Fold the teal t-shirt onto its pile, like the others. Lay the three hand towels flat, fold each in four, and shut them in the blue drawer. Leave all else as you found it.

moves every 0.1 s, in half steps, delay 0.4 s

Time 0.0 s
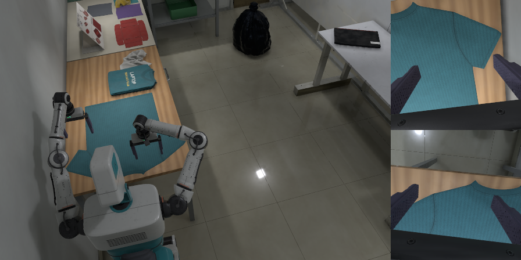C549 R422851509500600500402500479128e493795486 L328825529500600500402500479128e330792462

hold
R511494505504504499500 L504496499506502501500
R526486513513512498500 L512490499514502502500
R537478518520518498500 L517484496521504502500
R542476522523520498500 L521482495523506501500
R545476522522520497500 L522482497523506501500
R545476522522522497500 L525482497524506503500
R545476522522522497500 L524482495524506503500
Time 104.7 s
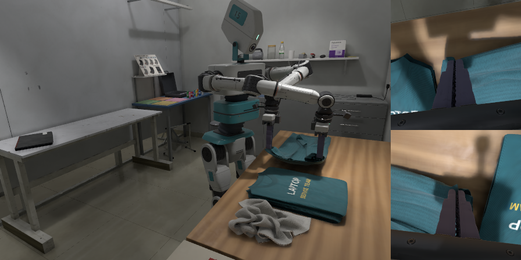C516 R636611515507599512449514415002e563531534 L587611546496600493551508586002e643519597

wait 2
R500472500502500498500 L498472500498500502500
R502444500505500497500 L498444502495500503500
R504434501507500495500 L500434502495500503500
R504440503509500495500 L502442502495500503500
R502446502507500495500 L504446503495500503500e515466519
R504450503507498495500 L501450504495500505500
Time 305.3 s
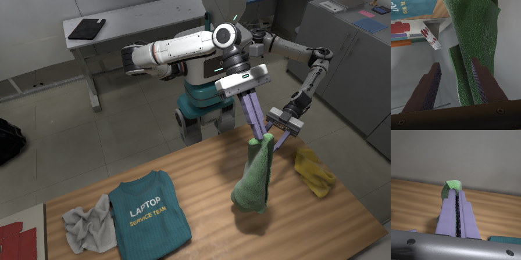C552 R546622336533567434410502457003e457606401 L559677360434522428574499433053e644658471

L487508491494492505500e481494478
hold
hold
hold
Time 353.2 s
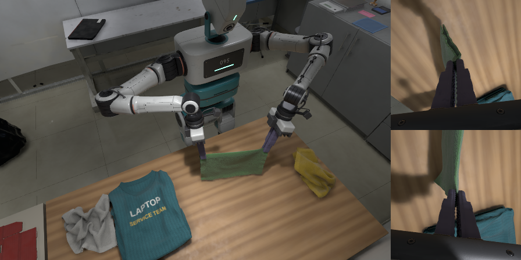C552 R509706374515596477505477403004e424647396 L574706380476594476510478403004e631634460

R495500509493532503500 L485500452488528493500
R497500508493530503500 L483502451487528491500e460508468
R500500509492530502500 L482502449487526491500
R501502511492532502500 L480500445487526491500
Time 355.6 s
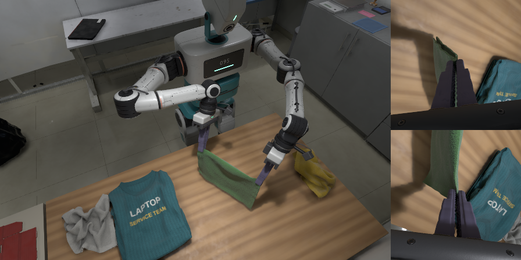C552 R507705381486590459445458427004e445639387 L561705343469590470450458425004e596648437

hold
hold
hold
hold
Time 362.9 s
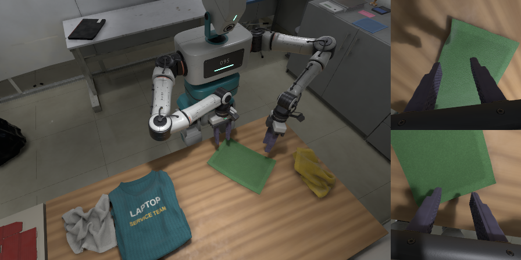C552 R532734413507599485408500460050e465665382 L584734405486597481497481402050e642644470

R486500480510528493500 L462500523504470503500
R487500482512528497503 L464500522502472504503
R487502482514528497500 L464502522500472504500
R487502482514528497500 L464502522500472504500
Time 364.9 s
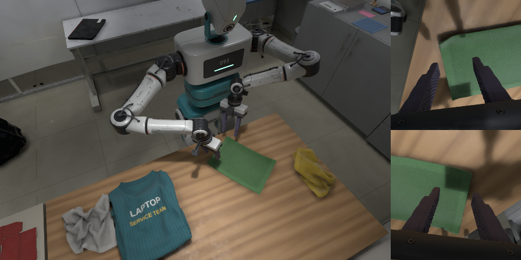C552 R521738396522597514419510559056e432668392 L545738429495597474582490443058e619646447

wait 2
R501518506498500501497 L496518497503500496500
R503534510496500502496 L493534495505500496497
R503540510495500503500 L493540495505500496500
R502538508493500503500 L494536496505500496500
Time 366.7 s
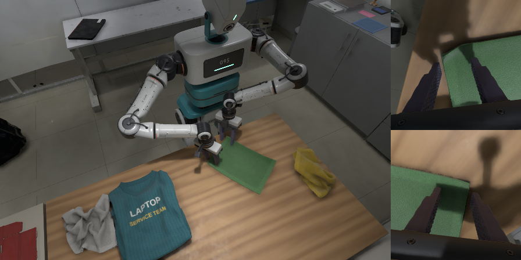C552 R522757399518598505420511558052e436676392 L543757428502598482581488443052e609658441

hold
hold
R499504498501500502494 L500502500501500502492
R500504496498500501489 L501504497501500502490
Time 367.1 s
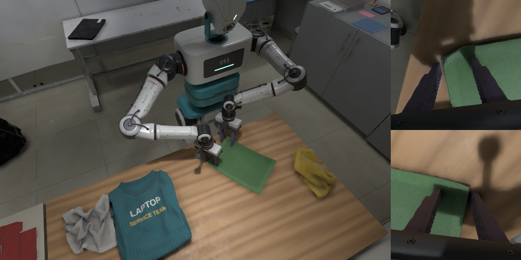C552 R522760399518598505420511558052e436677392 L543760428502598482581488443052e609659441

R502504495 L503504496500500500490
R504504494499500498482 L506502495499500498500
R505504493 L507502497499500498490
R505502497499502498493 L507502497496500497490
R506504495 L508502494498500496490
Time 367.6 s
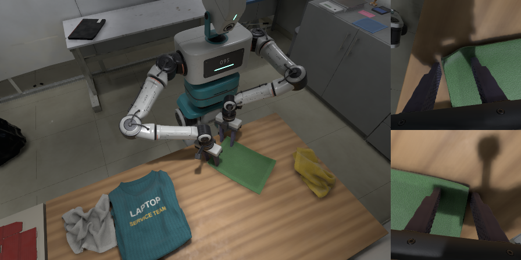C552 R522760399517598505420511558052e437677392 L543760428501598482581489443053e609660441

R505504496499500498495 L510504493498500496500
R505504496 L508504494498500496490
R505504496497500499493 L507504497498500496490
R506504495496500497500 L508504494498498496490
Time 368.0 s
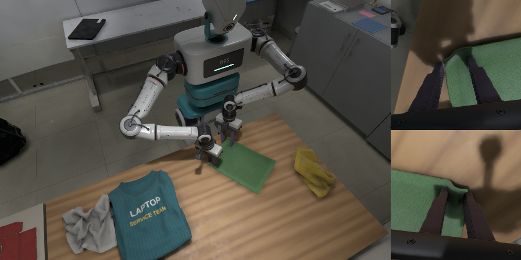C552 R523760398519598504420513559027e437678392 L543760428502598481581487443043e609659441

R505504496499500498493 L512504492498498496490
R505504496499500498500 L508504494499500498490
R505506496499500498494 L508504494499500498490
R506506495499502498494 L508504494498500496490
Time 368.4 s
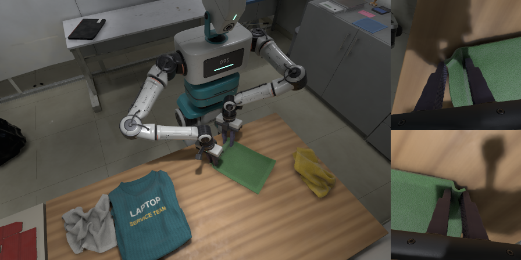C552 R524760397520598502420515558017e437678392 L545760426505598480581485443024e608659440

R506506495499502498495 L509504496498500496491
R505506496499500498495 L509506496497500499491
R505506496499500498495 L507506497499500498491
hold
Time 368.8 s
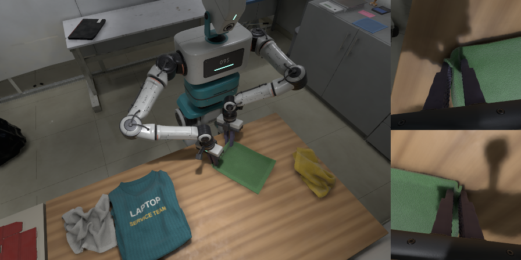C552 R525760396522598501420517558009e437678392 L546760426505598479581484444017e609659441

L504506498500500500493
L504506498500500500493
L504506498500500500493
hold
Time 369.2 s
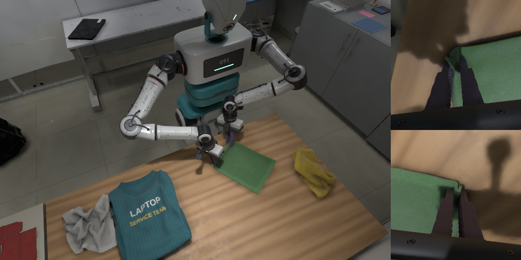C552 R526760396523597500421519558009e437678392 L547760425507597478581482444014e608659440

hold
hold
R502494495501500502500 L507496497
R505482493 L511484495502500499500
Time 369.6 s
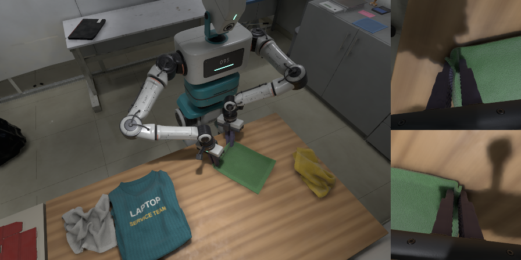C552 R526760396523597500421519558009e437678392 L547760425506597478581482444013e609659441

R511476490 L512480492502500499495
R511472490501500502500e514484489 L512474492502500499495
R512472488 L514472491502500499495e514472506
R514472487501500502500 L515474490e512474507
R515472486501500502500 L517472489501500502500e521474512
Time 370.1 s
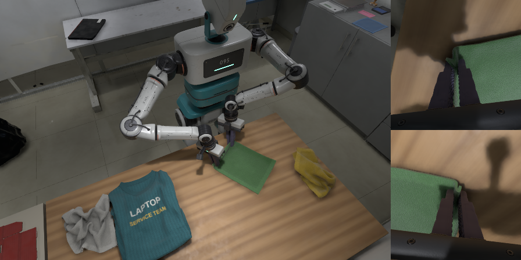C552 R526758395523597501421518558009e438678391 L548758424506597478581482444009e610657441

R518472487502500504500 L519472489504500503500
R523470482502502504500 L523472484504500503500
R524472482503500505500 L525474483504500503500
R527474478502500504500 L527474482504500503500
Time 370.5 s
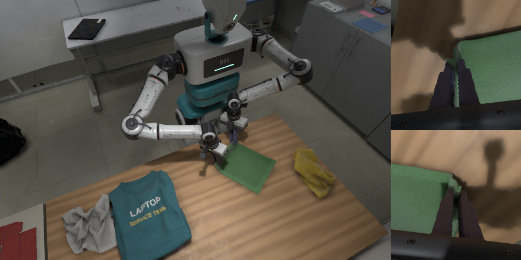C552 R529752393522598501420517558009e440675389 L551752422507598479581482443008e613652443

R528478480502500504500 L529478482504500503500
R528482480503500505500 L530482479503500505500
R529486477503500505500 L530486479503500505500
R529488477503500505500 L532488478504500505500
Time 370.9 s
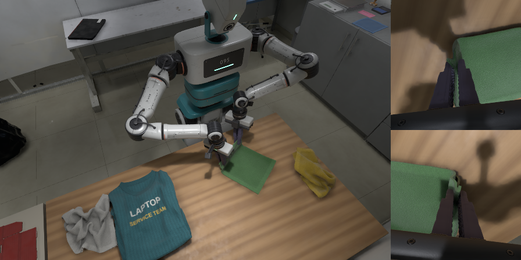C552 R534746389519598503420513558009e446672386 L555746419504598481581485443008e619647446

R529490477503500505500 L532490478504500505500
R531492476503500505500 L532492478504500505500
R533494475504500505500 L532496480504500505500
R531500476 L532502480504500505500
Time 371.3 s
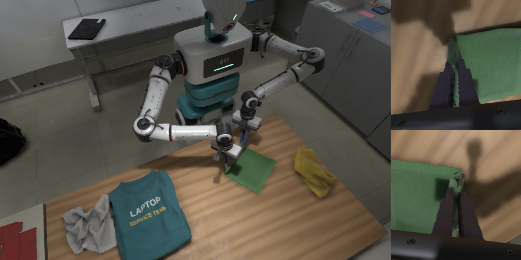C552 R540742385516599506419509558008e455671384 L562742414500599483581490443008e625645451

R531506476502500504500 L532506478
R531512476503500505500 L532510478504500503500
R531516476503500505500 L533516477504500505500e512512510
R529518477503500505500 L532518478503500507500e508514507
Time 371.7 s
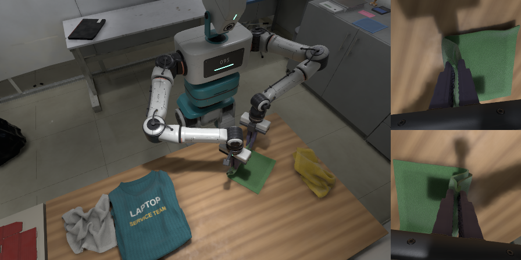C552 R547740380512599509419504559008e465670383 L569740409497599486581494442008e630646455

R527518478503500505500 L529518482503500505500
R526518481503500505500 L527518482504500503500
R524520482 L527520482504500503500
R523520482500500504500 L523522484504502503500
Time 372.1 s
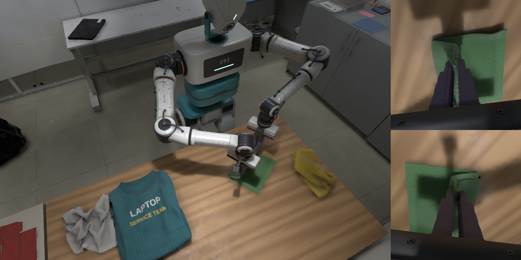C552 R554742375509599511419500558008e475671383 L576742404494599489581499442008e633648458

R521522483500500504500 L522524485502500504500
R521522483502500504500 L522524485502500504500
R519522484502500504500 L521522488504500503500
R517520485502500504500 L519520489504500505500
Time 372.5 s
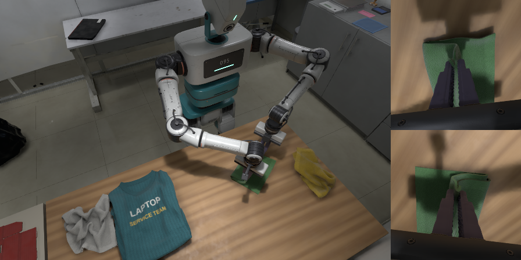C552 R560746371505599514419496558008e486672384 L582746400490599491581503442008e635652459

R515520486503498505500 L517520489504500505500
R514520489503498505500 L514522491504500505500
R511520490503500505500 L513522494504502505500
hold
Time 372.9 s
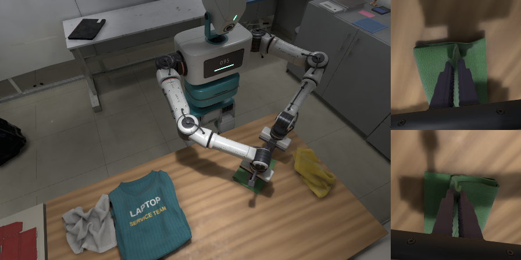C552 R565751367502599516419492558008e498674389 L587751396487599493581507442008e635657459

R501504497499500503500 L504506500
hold
hold
R503500496500500500510 L505502497499498498510
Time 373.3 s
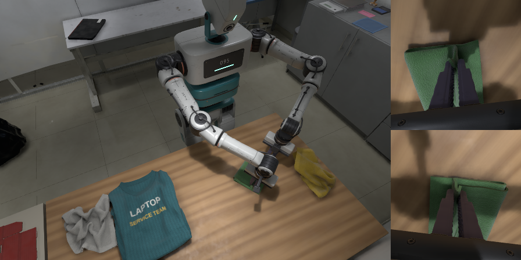C552 R568755365499598519419488557008e508675394 L589755395483598496580511441008e634661459

R505496496497502499527 L509500496499498498527
R506494495 L509498496
R505494493499500498540 L509498496499500498537
R508494498498500496525 L505494496498500496500
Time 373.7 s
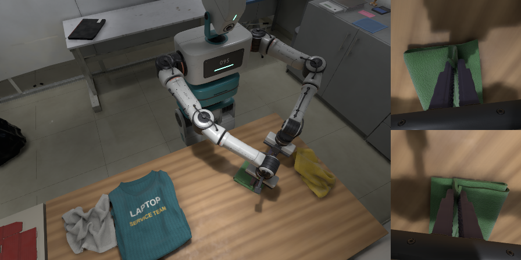C552 R568755365498598518419488557008e509675395 L589755394482598496580512441008e634661459

R505494497497500495518 L505492496497500495514
R504494498 L503494496497500495500
R504492498498500496500 L501494497496498497500
R504486498495500494500 L500486500496498495500e503478501
